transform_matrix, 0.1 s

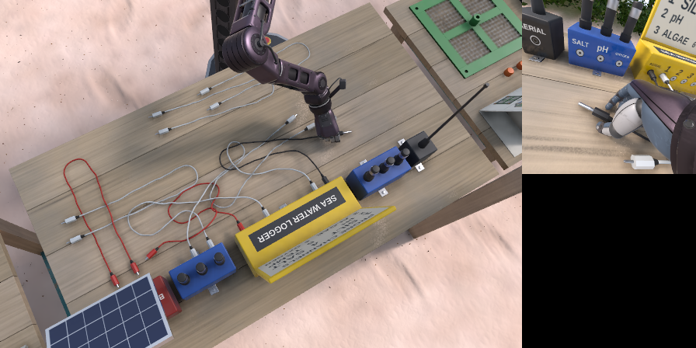R 444 -364 12, 29 25 -92, 65 -76 0, 15, tips 12 20 104, 13 59 105, 6 37 62, -8 34 55, -18 33 50. Base. Camera 457 -978 1231, -11 30 -95, 86 50 6
matrix: 0.701 0.652 0.290 0.444 0.603 -0.758 0.248 -0.364 0.381 0.001 -0.924 0.012; gripper: 0.015; thumb: 0.012 0.020 0.104; index: 0.013 0.059 0.105; middle: 0.006 0.037 0.062; ring: -0.008 0.034 0.055; little: -0.018 0.033 0.050
base: 0.000 0.000 0.000

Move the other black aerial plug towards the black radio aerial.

matrix: 0.701 0.652 0.289 0.444 0.603 -0.758 0.248 -0.365 0.381 0.001 -0.925 0.012; gripper: 0.010; thumb: 0.013 0.024 0.104; index: 0.013 0.055 0.105; little: -0.017 0.033 0.049
